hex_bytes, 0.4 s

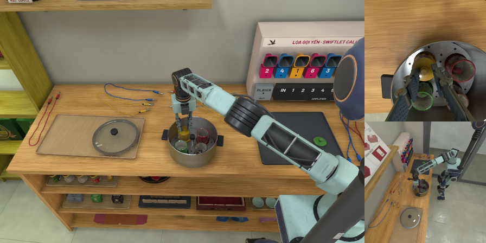R -17 904 812, 0 100 1, 99 0 17, 30. Base. Camera 1006, -2 73 68, 100 3 0

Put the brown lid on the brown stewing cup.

855A7A559800800800C8E800800800
